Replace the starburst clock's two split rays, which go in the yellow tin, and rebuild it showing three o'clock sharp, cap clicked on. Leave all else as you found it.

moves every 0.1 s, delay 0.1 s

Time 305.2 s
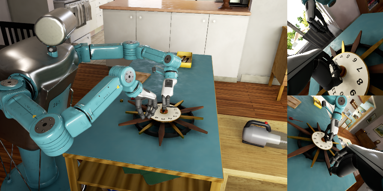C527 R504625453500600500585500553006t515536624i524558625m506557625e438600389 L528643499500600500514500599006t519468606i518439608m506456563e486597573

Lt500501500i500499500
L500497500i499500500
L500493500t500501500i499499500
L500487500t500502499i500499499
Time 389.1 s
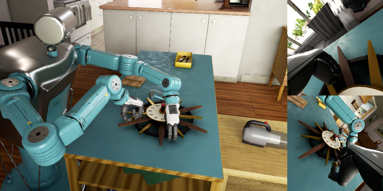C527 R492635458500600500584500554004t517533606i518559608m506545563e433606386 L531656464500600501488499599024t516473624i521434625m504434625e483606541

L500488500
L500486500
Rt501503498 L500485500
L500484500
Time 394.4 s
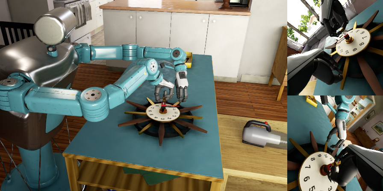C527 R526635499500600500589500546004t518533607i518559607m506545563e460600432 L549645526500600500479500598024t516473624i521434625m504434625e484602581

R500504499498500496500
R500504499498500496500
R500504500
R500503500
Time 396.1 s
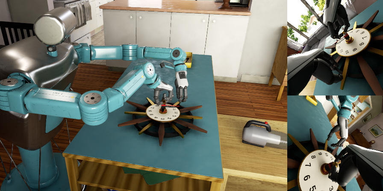C527 R526639499506600498588496546004t517533606i518559607m506545563e459603430 L549645526500600500479500598024t516473624i521434625m504434625e484602581

hold
hold
hold
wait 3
R499500501
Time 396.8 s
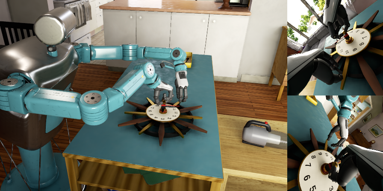C527 R526638499506600497589496546004t517533607i518559607m506545563e459603430 L549645526500600500479500598024t516473624i521434625m504434625e484602581

hold
hold
hold
R499500502
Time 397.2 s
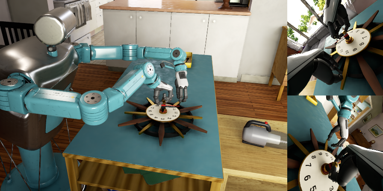C527 R526638499506600497589496546004t517533607i518559607m506545563e459603430 L549645526500600500479500598024t516473624i521434625m504434625e484602581

R499501502
hold
hold
hold
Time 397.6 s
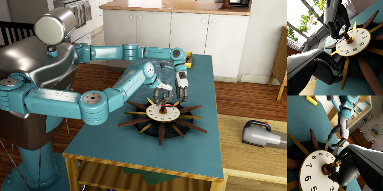C527 R526639499506600497589496546004t517533607i518559607m506545563e459603430 L549645526500600500479500598024t516473624i521434625m504434625e484602581

hold
R500501501
R500502501
hold
hold
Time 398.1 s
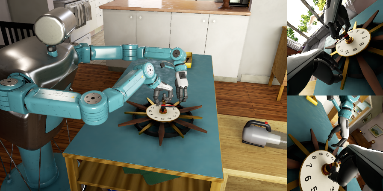C527 R526639499506600497589496546004t517533606i518559607m506545563e459603431 L549644526500600500479500598024t516473624i521434625m504434625e484602581

R499502500
hold
hold
hold
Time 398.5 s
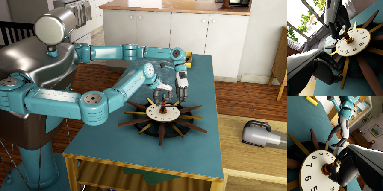C527 R526639499506600498589496546004t517533606i518559607m506545563e459603430 L549645526500600500479500598024t516473624i521434625m504434625e484602581

hold
R501502500
hold
hold
R500503499
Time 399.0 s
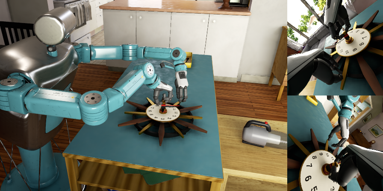C527 R526639499506600498588496546004t517533606i518559607m506545563e459603431 L549644526500600500479500598024t516473624i521434625m504434625e484602581

hold
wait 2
R500502500t501501500i501497499
R500501500t500500501i500499500
Rt500499500i500501500
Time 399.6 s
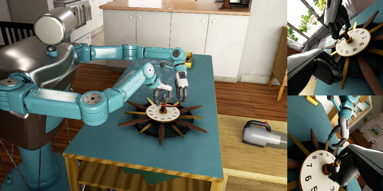C527 R526639499506600498588495546004t517533606i518559607m506545563e459603430 L549645526500600500479500598024t516473624i521434625m504434625e484602581

R500500500t500498500i500502500
R500497499t500497500i500502499
R500491500t500496501i500503500
R501486500t500494501i499507500m500499504
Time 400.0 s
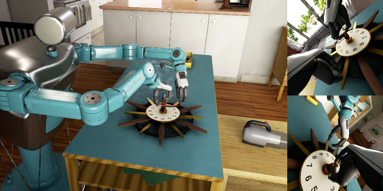C527 R526639499506600497588496546007t517531606i518561607m506545563e459603430 L549645526500600500479500598024t516473624i521434625m504434625e484602581

R501484500t500496500m500498507
R500483499i499504500m500499509
R500483500
R500484500m500501505
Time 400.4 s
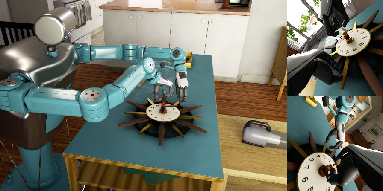C527 R526632499506600497589496546014t517526607i517568607m506543569e460600431 L549644526500600500479500598024t516473624i521434625m504434625e484602581

R500488500
R500494500
hold
hold
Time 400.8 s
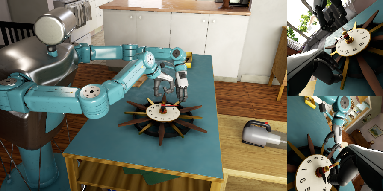C527 R526627499506600497589496546015t517526607i517568607m506544574e460597432 L549644526500600500479500598024t516473624i521434625m504434625e484602581

hold
Rt504502501i500503502m500500501
Rt525515502i498518508m499502517
Rt543533495i501544508m498526545
Rt545551482i506563494m497578546
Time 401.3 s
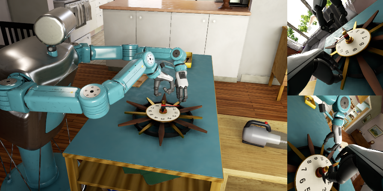C527 R526627499506600497589496546013t530532609i516578613m506543583e460597432 L549645526500600500479500598024t516473624i521434625m504434625e484602581

Rt525558470i508552486m499607511
Rt498552467i509533481
Rt488532478i506513490m501541477
Rt489514491i502501500m501508492
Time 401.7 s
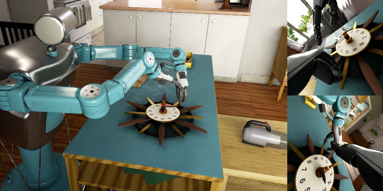C527 R526627499506600497589496546033t566595578i524639601m504648608e460597432 L549645526500600500479500598024t516473624i521434625m504434625e484602581

Rt496495505i495477519m500479514
Rt495478513i491445529m499428518
Rt484463513i492419522m501399485
Rt471454503i497432509m502417457
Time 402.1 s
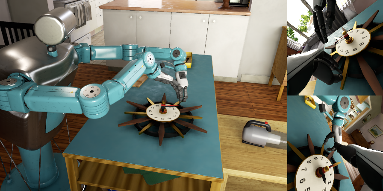C527 R526627499506600497589496546001t555591584i519608623m503606625e460597432 L549645526500600500479500598024t516473624i521434625m504434625e484602581

Rt471463494i499460499m503460453
Rt479474496
Rt490488497i500496499m500499492
Rt495497497i500496499m500500497
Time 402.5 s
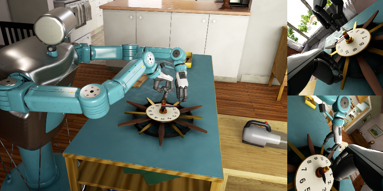C527 R526627499506600497588496546000t525547583i516554626m506543577e460597432 L549645526500600500479500598024t516473624i521434625m504434625e484602581

R499500500501502498500t497498498i500496499m500500498
R498501499503504495500i500496499
R497502498505507492500
R497502498507510490500
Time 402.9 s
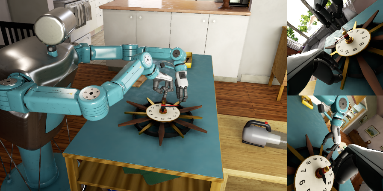C527 R526627499511599500590490542000t521545581i517549625m506543575e460598430 L549645526500600500479500598024t516473624i521434625m504434625e484602581

R497502499508509489500
R497502499507507491500i500499500
R498501499505505495500e498504492
hold
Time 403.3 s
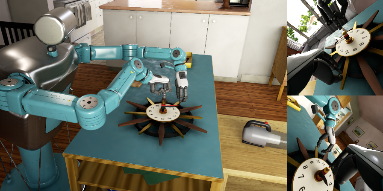C527 R525628499525596508592474530000t521544581i517548625m506543574e458603424 L549645526500600500479500598024t516473624i521434625m504434625e484602581

R500500500
hold
hold
R500503500
R501505500500500499500
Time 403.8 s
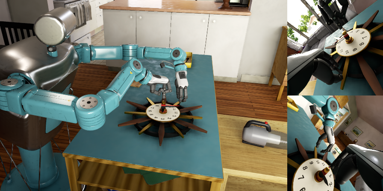C527 R525628499526596508592473528000t521544581i517547624m506543574e458603423 L549645526500600500479500598024t516473624i521434625m504434625e484602581

R501508500
R500508501
R500507501
R500505500
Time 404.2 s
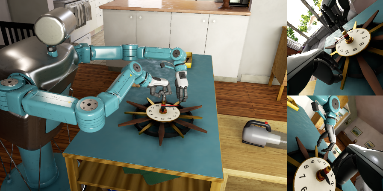C527 R525631499527596508592472528000t521544581i517547624m506543574e458605423 L549645526500600500479500598024t516473624i521434625m504434625e484602581

R500505499
R500506499
R500508499
R500510499499500501500
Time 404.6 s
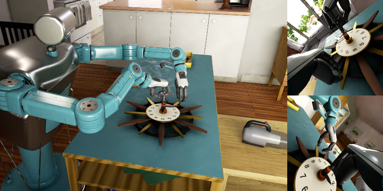C527 R525632499528596509591471528000t521544581i517547624m506543574e458606423 L549644526500600500479500598024t516473624i521434625m504434625e484602581

R499512499i500501500
R499514499
Ri500501500
Ri500502501
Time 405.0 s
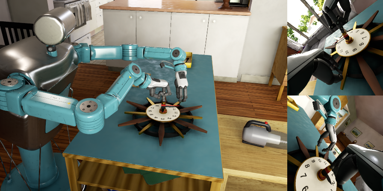C527 R525632499528595509591470528000t521544581i517548624m506543574e457606423 L549644526500600500479500598024t516473624i521434625m504434625e484602581

R500513499
hold
Ri500499500
Ri500498499
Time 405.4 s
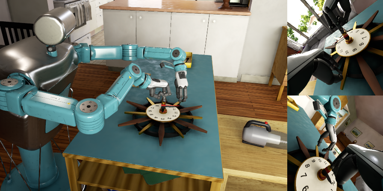C527 R525632499528596509591470528000t521544581i517550625m506543574e457606423 L549644526500600500479500598024t516473624i521434625m504434625e484602581

R500514499
R500515498
R500517498i501494498
R500519498i501494498
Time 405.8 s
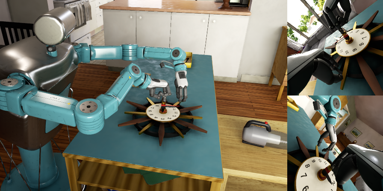C527 R525632499529595509591470528000t521544581i517551625m506543574e457607422 L549644526500600500479500598024t516473624i521434625m504434625e484602581

R500520498
Ri501493498
Ri501492497
Ri501493498
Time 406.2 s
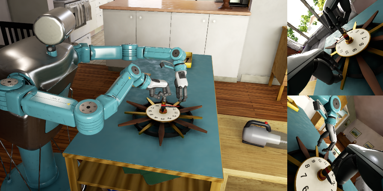C527 R525632499529595509591469528000t521544581i517550625m506543574e457607422 L549644526500600500479500598024t516473624i521434625m504434625e484602581

Ri501495498
R500520498
R500521498i501494498
R500522498i501496499
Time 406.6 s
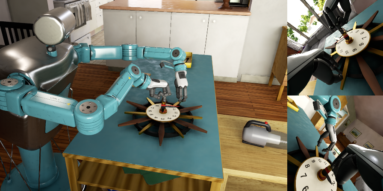C527 R525632499529595509591469528000t521544581i517550625m506543574e457607422 L549644526500600500479500598024t516473624i521434625m504434625e484602581

R500522498
R500523498i501492497
Ri501492497
hold
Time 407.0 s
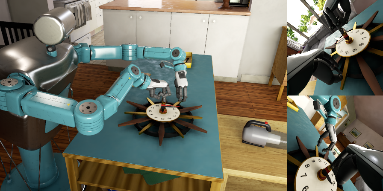C527 R525633499530595510591469528000t521544581i517550625m506543574e457607422 L549644526500600500479500598024t516473624i521434625m504434625e484602581

Ri501491497
hold
hold
Ri502491497
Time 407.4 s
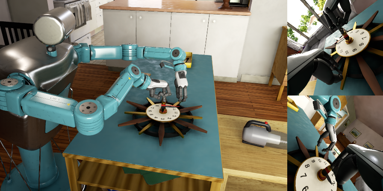C527 R525633499530595510591469528000t521544581i517549625m506543574e457607422 L549644526500600500479500598024t516473624i521434625m504434625e484602581

hold
Ri502491497
R499524498
hold
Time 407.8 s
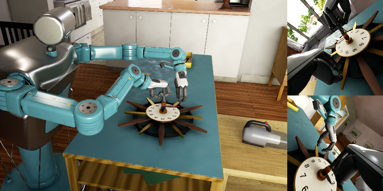C527 R525633499530595509591469528000t521544581i518549625m506543574e457607422 L549644526500600500479500598024t516473624i521434625m504434625e484602581

Ri501491496
R499525499
Ri501490496
hold
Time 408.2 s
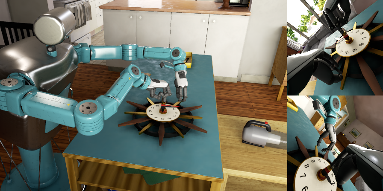C527 R525633499530595510591468528000t521544581i517550625m506543574e457608422 L549644526501600500479500598024t516473624i521434625m504434625e484602581

Ri502486495
Ri501489496
Ri502488495
Ri501491496
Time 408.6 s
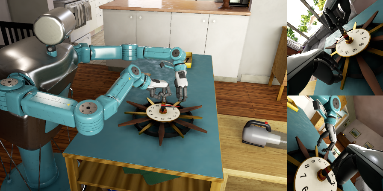C527 R525633499530595510591468528000t521544581i517548625m506543574e457608422 L549644526500600500479500598024t516473624i521434625m504434625e484602581

Ri502490496
R498525497i502489496
Ri502488495
R498525497i502487495
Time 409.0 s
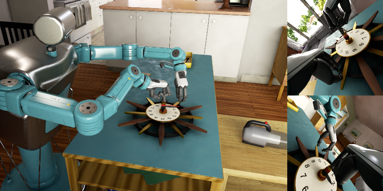C527 R525633499530595510591468528000t521544581i517550625m506543574e457608422 L549644526500600500479500598024t516473624i521434625m504434625e484602581

hold
R499525496i503486494
hold
Ri502485494
hold
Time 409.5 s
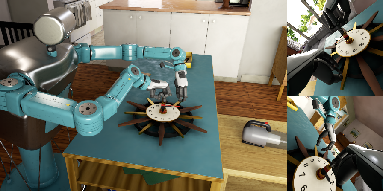C527 R526633498530595509591468527000t521544581i522551626m506543574e457608421 L549644526500600500479500598024t516473624i521434625m504434625e484602581

Ri497485494
Ri497485493
R496525501
hold
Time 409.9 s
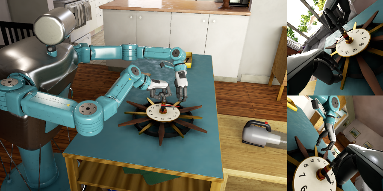C527 R526633498530595510591468527000t521544581i521549625m506543574e457608421 L549644526500600500479500598024t516473624i521434625m504434625e484602581

hold
R496523499
R497521499
R497517500
R497513500
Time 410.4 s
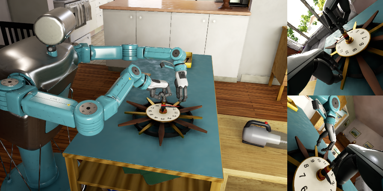C527 R526633498530595510591469528000t521544581i520548625m506543574e457608422 L549644526500600500479500598024t516473624i521434625m504434625e484602581

R498509501
R498506501
R498502501i500488495
R498500501i500488495
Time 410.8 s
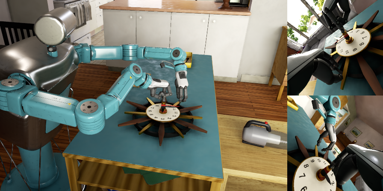C527 R526632499528596509591471528000t521544581i520545624m506543574e457607423 L549644526500600500479500598024t516473624i521434625m504434625e484602581

R499498500
R500496500i501494497e500493500
R499495499i499502501
R498496498i498507503
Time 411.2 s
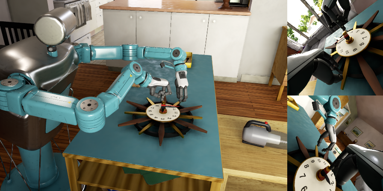C527 R525631499527596508592472528000t521543581i519539621m506543574e458605423 L549644526500600500479500598024t516473624i521434625m504434625e484602581

Ri499506502
Ri499503501
R500500500i500502501
Ri500502501
Ri500502501
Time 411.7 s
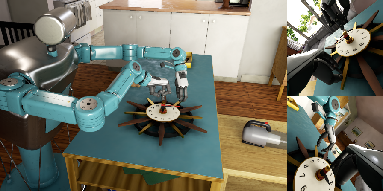C527 R525630498527596508592472528000t521544581i518545624m506543574e457604422 L549644526500600500479500598024t516473624i521434625m504434625e484602581

R501502500i500501500
R502503501
R502504501
R501505501
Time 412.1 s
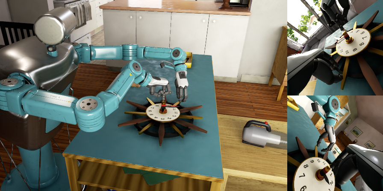C527 R525630498527596508592472528000t521544581i518546624m506543574e458604423 L549644526500600500479500598024t516473624i521434625m504434625e484602581

R500505500
R500504500
R500504500
R500505500
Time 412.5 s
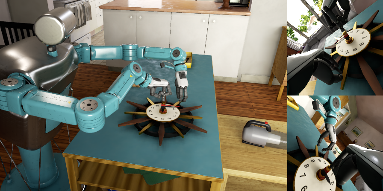C527 R525632499527596508592472528000t521544581i518545624m506543574e458605423 L549644526500600500479500598024t516473624i521434625m504434625e484602581

R500506500
R500508499i499502501
R500511499i499501500
R500513499i499502501
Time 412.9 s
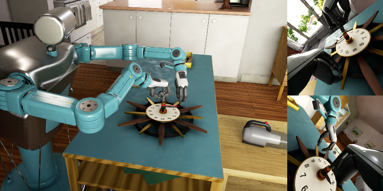C527 R525632499527596508591471528000t521544581i518545624m506543574e457606423 L549644526500600500479500598024t516473624i521434625m504434625e484602581

R500515499i499503501
R500517499
Ri499503501
R501518499i499503501
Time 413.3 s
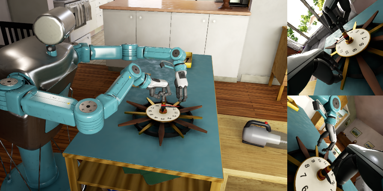C527 R525632499529595509591470528000t521544581i517546624m506543574e457606422 L549644526500600500479500598024t516473624i521434625m504434625e484602581

Ri499503501
Ri499504501
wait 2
R501519499i499505502
R501521499i499504501
R501522499i499505502
R501524499
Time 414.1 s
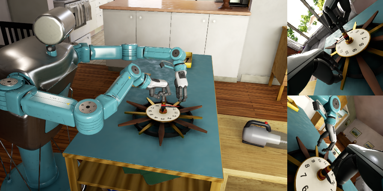C527 R525632499529595510591469528000t521544581i517547624m506543574e457607422 L549644526501600500479500598024t516473624i521434625m504434625e484602581

Ri499505502
R502525499
Ri499503501
hold
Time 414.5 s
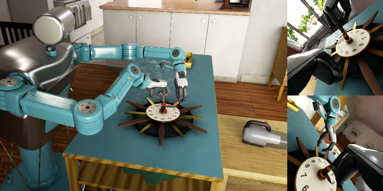C527 R525632499530595510591469528000t521544581i517548624m506543574e457607422 L548644526501600500479500598024t516473624i521434625m504434625e484602581

R502524499i499504501
hold
R502525499
Ri499506502
R502525499
hold
R502526499i499505501
hold
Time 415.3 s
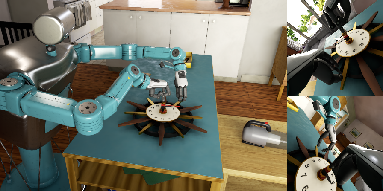C527 R525632499530595510591469528000t521544581i517547624m506543574e457607422 L548644526501600500479500598024t516473624i521434625m504434625e484602581

hold
Ri498508502
Ri499504502
R502526497i498509503
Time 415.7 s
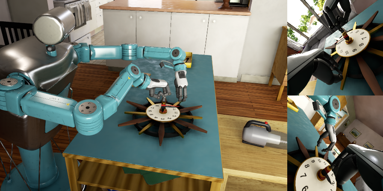C527 R525632499530595510591469528000t521544581i517548624m506543574e457607422 L548644526501600500479500598024t516473624i521434625m504434625e484602581

R502526496
R504526497i499505501
Ri499502501
R505526499i499504501
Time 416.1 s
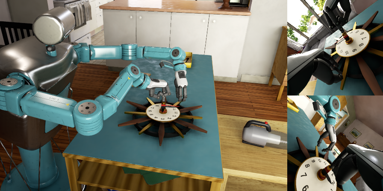C527 R525632499530595510591469528000t521544581i517548624m506543574e457607421 L548644526501600500479500598024t516473624i521434625m504434625e484602581

Ri499507502
R502527500i499506502
R501527501i499507502
Ri498508503
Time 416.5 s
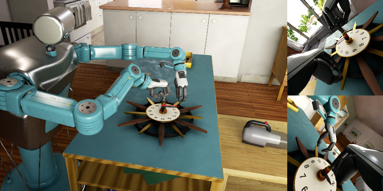C527 R525632499530595510591469528000t521544581i517547624m506543574e457607422 L548644526501600500479500598024t516473624i521434625m504434625e484602581

R499527501
R499527500
R499527500i499506502
R500526499i499504501
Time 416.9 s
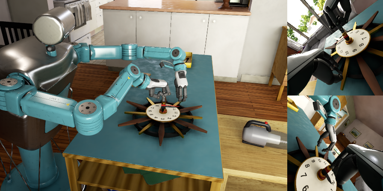C527 R524632499530595510591469528000t521544581i517549625m506543574e457607422 L548644526501600500479500598024t516473624i521434625m504434625e484602581

R501526498
R502526498i500502500
R503526497i499504501
R504526497i499505501
